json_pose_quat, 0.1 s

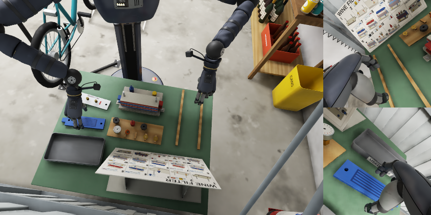R 463 -296 838, 0 0 -100, 96 -28 0, 79, tips 15 0 124, 23 94 125, 6 93 125, -10 40 66, -22 39 59. L 490 262 953, 0 0 -100, -94 35 0, 65, tips 15 -7 124, 24 -87 125, 7 -87 125, -10 -40 66, -21 -39 59. Camera 892 -66 1751, -41 16 -90, 21 97 8
{"right": {"position": [0.463, -0.296, 0.838], "rotation": [0.001, 0.800, 0.600, 0.001], "gripper": 0.079, "thumb": [0.015, 0.000, 0.124], "index": [0.023, 0.094, 0.125], "middle": [0.006, 0.093, 0.125], "ring": [-0.010, 0.040, 0.066], "little": [-0.022, 0.039, 0.059]}, "left": {"position": [0.490, 0.262, 0.953], "rotation": [0.000, -0.571, 0.821, 0.000], "gripper": 0.065, "thumb": [0.015, -0.007, 0.124], "index": [0.024, -0.087, 0.125], "middle": [0.007, -0.087, 0.125], "ring": [-0.010, -0.040, 0.066], "little": [-0.021, -0.039, 0.059]}}

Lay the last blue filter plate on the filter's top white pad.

{"right": {"position": [0.467, -0.296, 0.836], "gripper": 0.069, "thumb": [0.015, 0.005, 0.124], "index": [0.023, 0.088, 0.125], "middle": [0.006, 0.088, 0.125], "little": [-0.022, 0.040, 0.059]}, "left": {"middle": [0.007, -0.088, 0.125], "ring": [-0.010, -0.040, 0.065], "little": [-0.021, -0.040, 0.059]}}
